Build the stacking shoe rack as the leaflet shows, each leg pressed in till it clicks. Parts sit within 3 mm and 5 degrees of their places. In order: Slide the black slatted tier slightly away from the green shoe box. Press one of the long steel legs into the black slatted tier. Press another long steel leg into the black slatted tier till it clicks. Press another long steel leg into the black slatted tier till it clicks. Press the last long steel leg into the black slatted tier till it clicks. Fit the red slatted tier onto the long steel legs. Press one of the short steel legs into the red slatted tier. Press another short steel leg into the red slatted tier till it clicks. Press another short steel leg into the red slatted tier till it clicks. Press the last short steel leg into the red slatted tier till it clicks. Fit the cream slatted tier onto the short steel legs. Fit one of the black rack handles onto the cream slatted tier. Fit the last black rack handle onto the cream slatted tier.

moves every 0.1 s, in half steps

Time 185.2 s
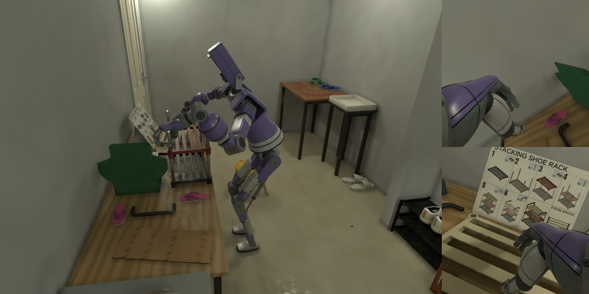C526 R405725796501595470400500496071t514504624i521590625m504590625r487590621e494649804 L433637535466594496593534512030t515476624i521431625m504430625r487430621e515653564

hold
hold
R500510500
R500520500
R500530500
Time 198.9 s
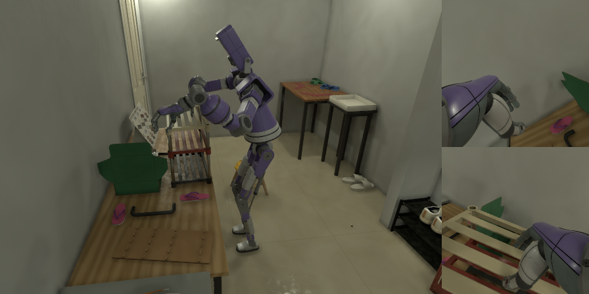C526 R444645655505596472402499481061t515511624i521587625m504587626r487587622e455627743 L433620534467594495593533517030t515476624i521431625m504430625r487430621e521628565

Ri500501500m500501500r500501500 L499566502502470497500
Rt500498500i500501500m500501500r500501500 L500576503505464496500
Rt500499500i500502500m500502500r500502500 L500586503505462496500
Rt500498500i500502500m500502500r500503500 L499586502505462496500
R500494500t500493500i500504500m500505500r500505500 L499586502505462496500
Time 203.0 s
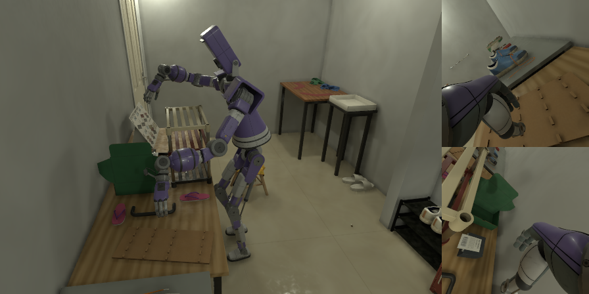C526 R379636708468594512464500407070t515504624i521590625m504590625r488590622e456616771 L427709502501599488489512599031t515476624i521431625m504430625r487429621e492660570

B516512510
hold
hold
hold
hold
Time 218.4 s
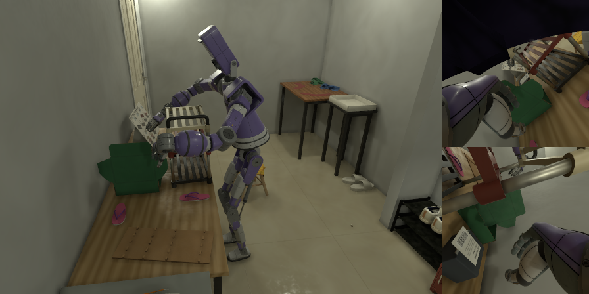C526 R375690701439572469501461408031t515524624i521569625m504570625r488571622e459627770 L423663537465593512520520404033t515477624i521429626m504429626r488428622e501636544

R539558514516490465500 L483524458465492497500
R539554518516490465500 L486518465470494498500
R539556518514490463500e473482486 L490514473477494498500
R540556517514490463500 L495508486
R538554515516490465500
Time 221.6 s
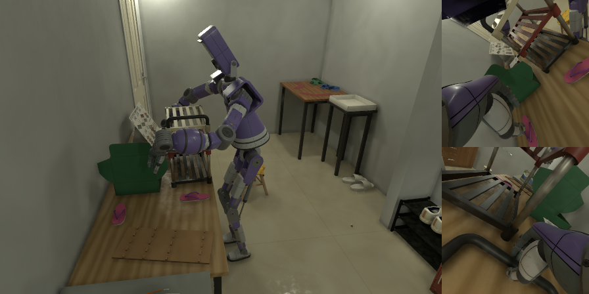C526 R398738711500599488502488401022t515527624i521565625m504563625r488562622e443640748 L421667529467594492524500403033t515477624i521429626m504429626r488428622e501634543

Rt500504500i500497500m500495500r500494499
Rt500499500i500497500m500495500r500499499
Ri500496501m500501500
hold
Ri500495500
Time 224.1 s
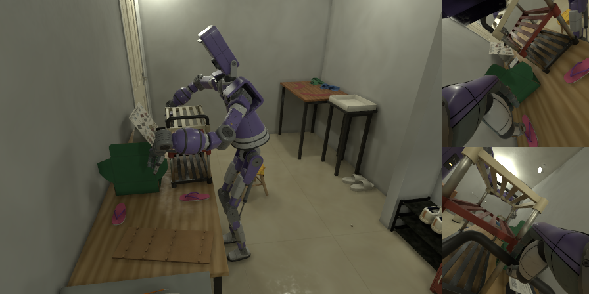C526 R408685716504579439500439421014t516530624i520559626m504559625r488557621e460621772 L421667529467594492524500403033t515477624i521429626m504429626r488428622e501634544

R526402509461498496500
R529406504460496493500
R532410501460496493500
R534412497459496495500
R534414497461496496500t500525490
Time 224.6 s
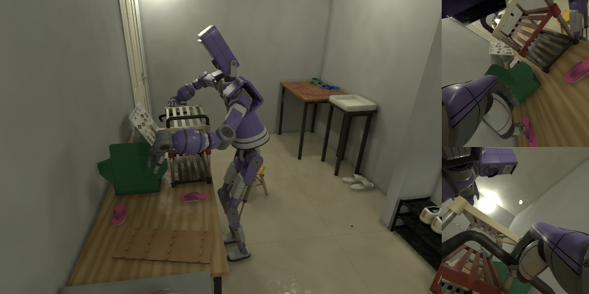C526 R417660716509552415499415447014t516530624i520559626m504558625r488557621e468617777 L421667529467594492524500403033t515477624i521429626m504429626r488428622e501634544

R534414495461496496500
R534416490461496496500
R533422485462494497500
R535422479461494496500
R538426468460494498500
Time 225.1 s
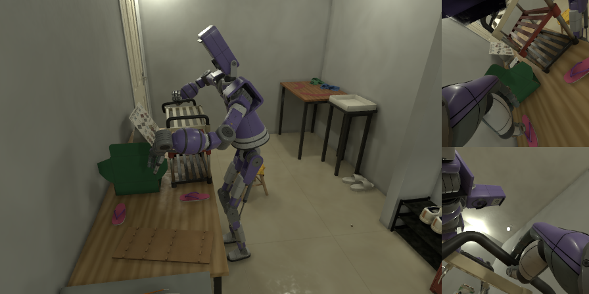C526 R426637711514519403498402480014t515530624i520559625m504558625r488557621e474615780 L421667529467594492524500403033t515477624i521429626m504429626r488428622e501634544

R538430461461494499500
R538434458463494500500
R537438460463496500500
R527466470471496499500
R516498482483498500500
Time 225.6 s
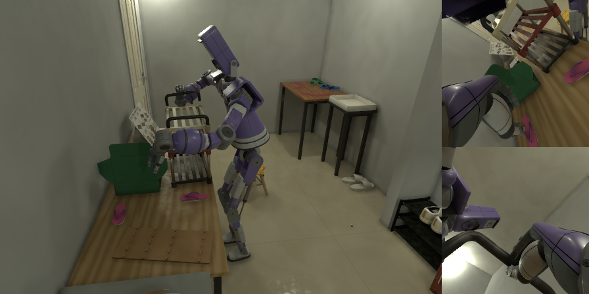C526 R435622702518490402498400510014t515530624i520559625m504558625r488557621e475615780 L421667529467594492524500403033t515477624i521429626m504429626r488428622e501634544

R506508492491498499500
hold
R500500500500500500500
hold
R500502500
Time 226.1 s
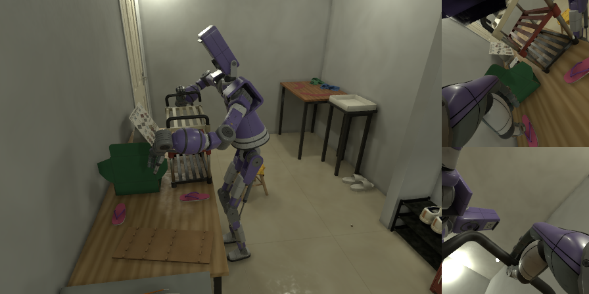C526 R435623701518488402498401512014t515530624i520559625m504558625r488557621e473616780 L421667529467594492524500403033t515477624i521429626m504429626r488428622e501634544

R500508500501500506500
R502512501500502510500
R502514504501502513500
R502516504500502510500t499525491
R502516501
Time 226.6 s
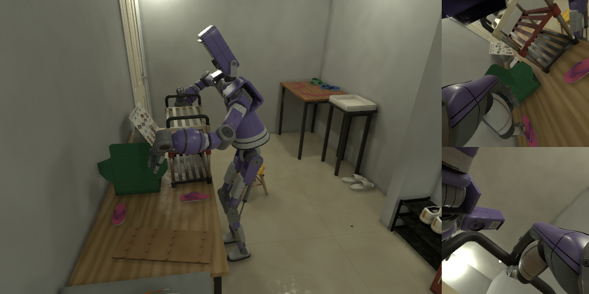C526 R436626702518489402506401512014t515530624i520559625m504559625r488557621e472617779 L421667529467594492524500403033t515477624i521429626m504429626r488428622e501634544

R500516500500500503500
R498516499
R500516500
R500510500
hold
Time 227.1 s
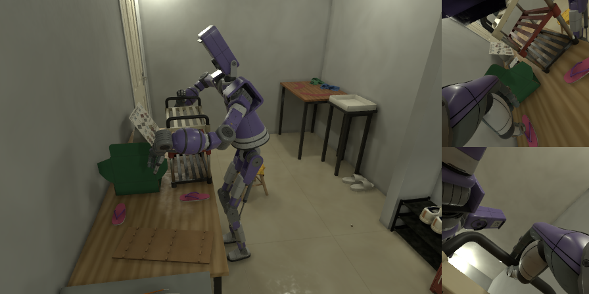C526 R436630702518490402506401512014t515530624i520559625m504558625r488557621e471618778 L421667529467594492524500403033t515477624i521429626m504429626r488428622e501634544

hold
R500506500
R500512500
R500514500
R500512500
R500508500
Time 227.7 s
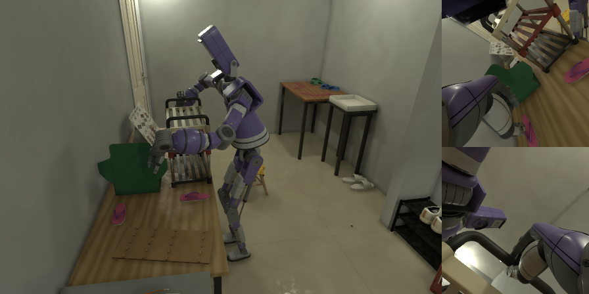C526 R436632702518489402507401512014t515530624i520559625m504559625r488557621e470619778 L421667529467594492524500403033t515477624i521429626m504429626r488428622e501634544

hold
hold
R498502499t500513496i500491497m500495498r500499500
R498500499t500499500i500499500m500499500r500499500
Ri500501500m500501500r500501500
R500500500t500499500i500501500m500501500r500502500
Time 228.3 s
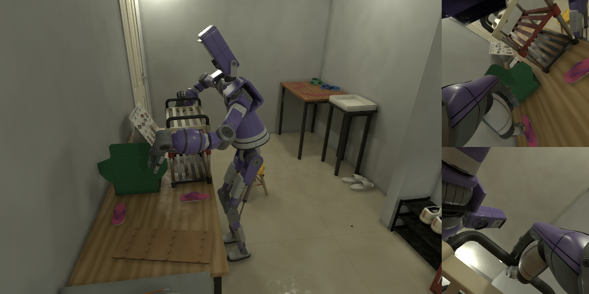C526 R436632702518489402507401512018t515528624i520562626m504561626r487558621e469619778 L421667529467594492524500403033t515477624i521429626m504429626r488428622e501634544

Rt500499500i500502500m500502500r500503500
R500500503t500498500i500502500m500503500r500503500
R496502519t500492500i500509499m500510499r500511500
R492500541t500488500i500513499m500514499r500515500
R490482555t500484500i500517500m500517500r500517500
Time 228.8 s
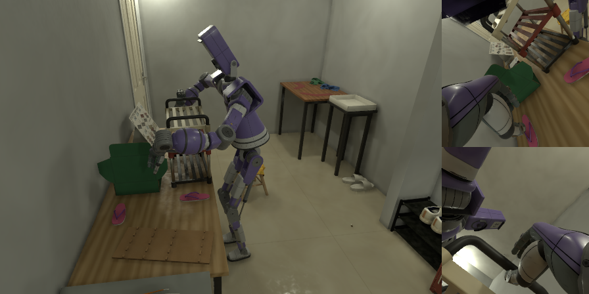C526 R434632707518490402507401512039t515519624i520573625m504573625r487572621e470619778 L421667529467594492524500403033t515477624i521429626m504429626r488428622e501634544

R489462559t500484500i501517500m500517500r500517500
R492438549t500490500i501511500r500512500
R494422533
R497432518
R498448513r500501500
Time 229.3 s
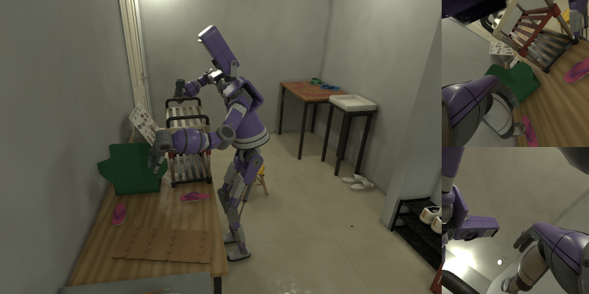C526 R433616717518490402507401511065t515506624i521587625m504587625r487587621e478612782 L421667529467594492524500403033t515477624i521429626m504429626r488428622e501634544

R498472506
hold
R500500500
hold
hold
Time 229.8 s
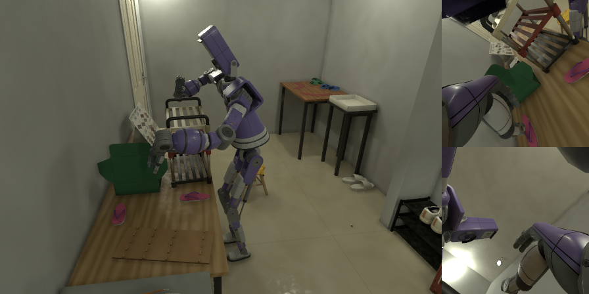C526 R433614718518490402507401512066t515506624i521587625m504587625r487587621e480611782 L421667529467594492524500403033t515477624i521429626m504429626r488428622e501634544

hold
hold
hold
hold
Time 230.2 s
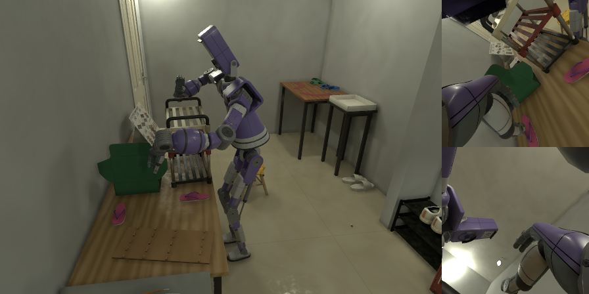C526 R433614718518490402507401512066t515506624i521587625m504587625r487587621e480611782 L421667529467594492524500403033t515477624i521429626m504429626r488428622e501634544

hold
hold
hold
hold
hold
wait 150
done
